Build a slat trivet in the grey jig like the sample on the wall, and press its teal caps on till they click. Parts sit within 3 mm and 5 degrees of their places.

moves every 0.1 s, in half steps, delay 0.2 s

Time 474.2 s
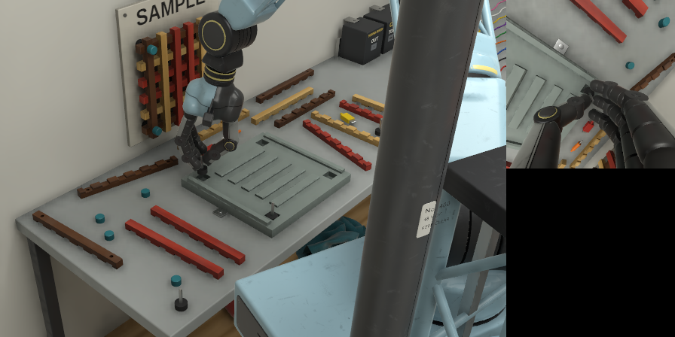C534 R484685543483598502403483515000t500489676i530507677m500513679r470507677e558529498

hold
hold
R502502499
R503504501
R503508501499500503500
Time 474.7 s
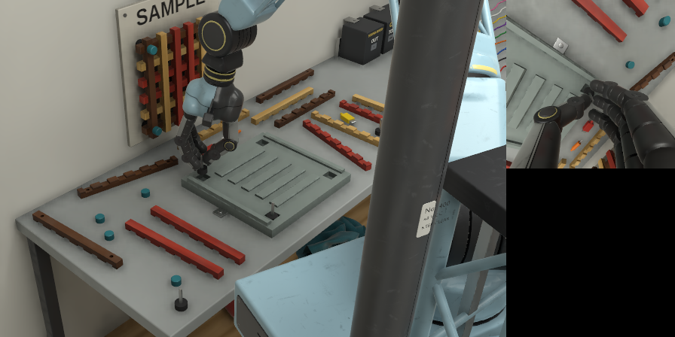C534 R484685544483598503403483515000t500489676i530507677m500513679r470507677e558529498

R503508501500500504500
R503508501500500504500
R503508501
R502508499499500503500
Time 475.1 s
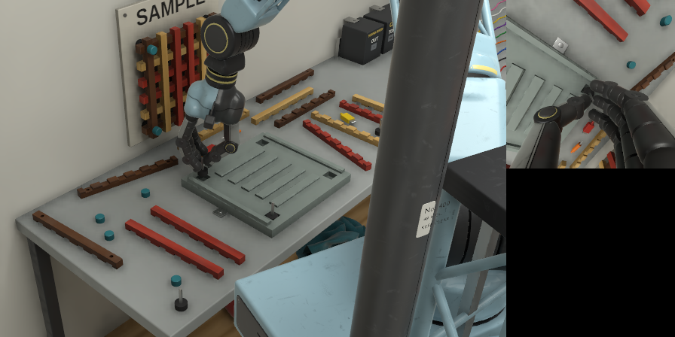C534 R484686544481598503403481515000t500489676i530507677m500513679r470507677e559530499

R502510499
R500510500
R500510500
R500510500t500505498m500489496
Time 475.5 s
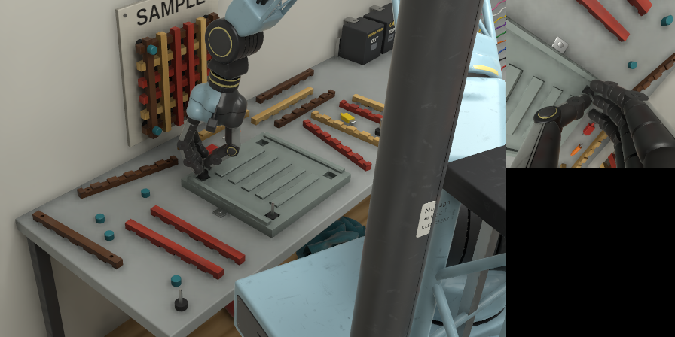C534 R485687544480598503403479515000t500489676i530507677m500513679r470507677e560531500

R500508500
R500508500
R500508500
R500508500
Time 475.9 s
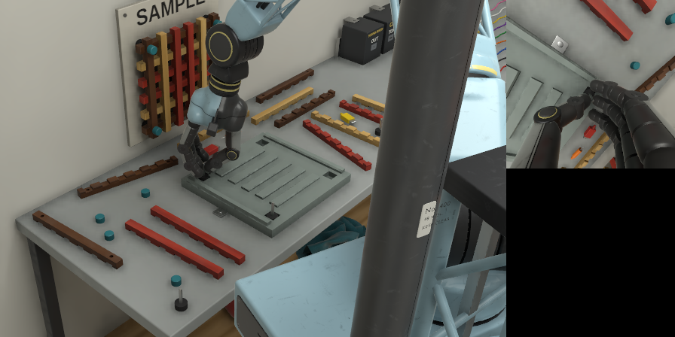C534 R485690544480598502403479515001t500489676i530507677m500513679r470507677e559532501

hold
hold
R500500500
hold
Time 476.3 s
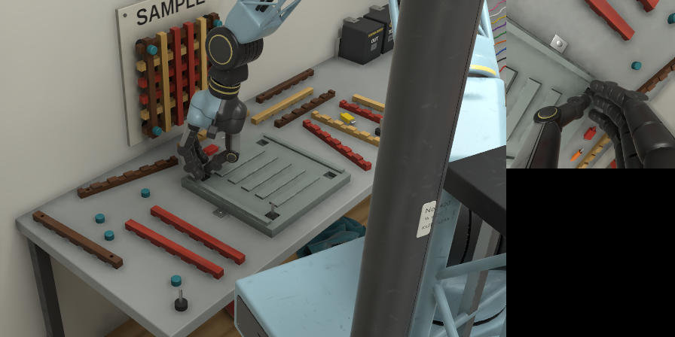C534 R485691544479598503403479515000t500489676i530507677m500512679r470507677e559533502

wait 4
Rt500503499m500494498
Rt500499500m500499500
Ri500501500m500501500r500501500
Rt500499500
Rt500499500i500502500m500501500r500502500
Rt500499500i500502500m500501500r500502500
Rt500495499i500506500m500505499r500506500
Rt500494500i500507501m500504499r500507501
Ri500506501m500502499r500506501
Ri500504501r500504501
hold
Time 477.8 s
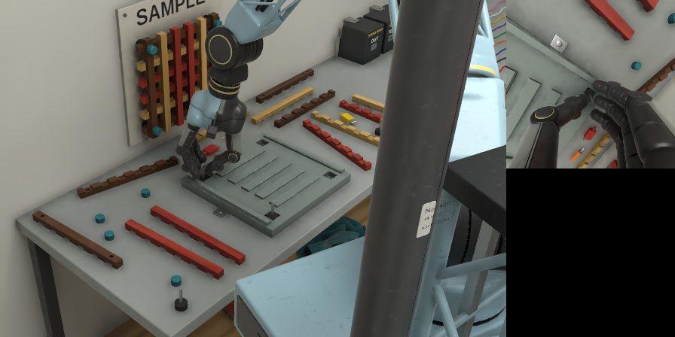C534 R485691544480598503403479515010t500484676i530513677m500517679r470513677e559533502

hold
R502488499t500497500i500504500m500502500r500504500
R502472499t500495500i500505500m500504500r500505500
R503452501
R507444505500502500500i500503500r500503500
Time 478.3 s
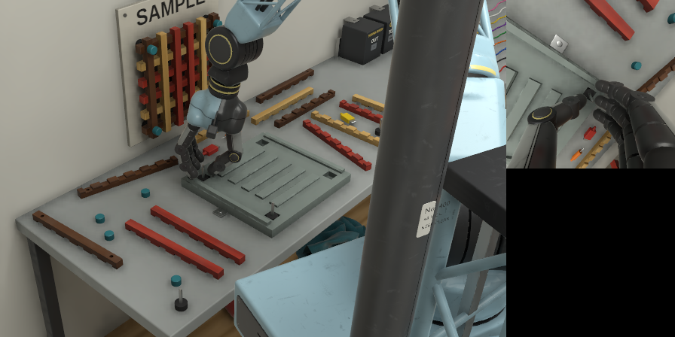C534 R485690544480598503403479515014t500480676i530517678m500518678r470517678e559533501

R532458519500506500500
R556476532500508500500
R584490549499512498500
R600492557499516498500
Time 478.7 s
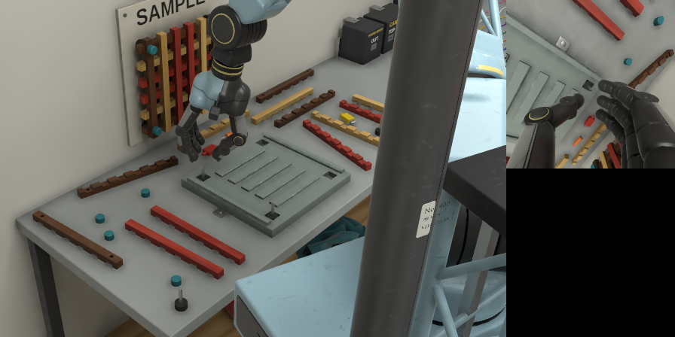C534 R487680545480598504404479516022t500476676i530521678m500521679r470521678e563527496

R610494561499518498500
R615498563500518500500
R614500566500516500500
R614500566501516497500
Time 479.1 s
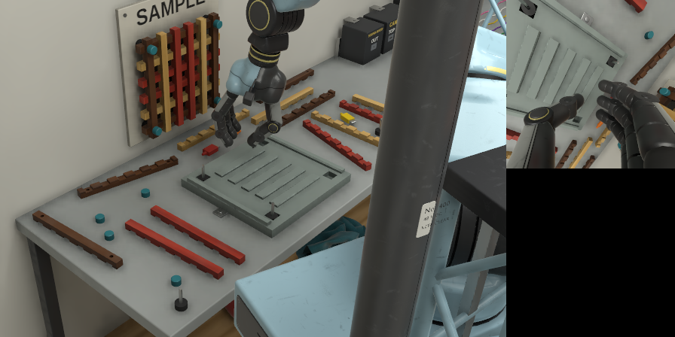C534 R507679556481598505406480527022t500476676i530522678m500521679r470522678e575527496

R613500564501518497500e558516504
R612502562499518498500
R616504564499518498500
R613506564501516497500
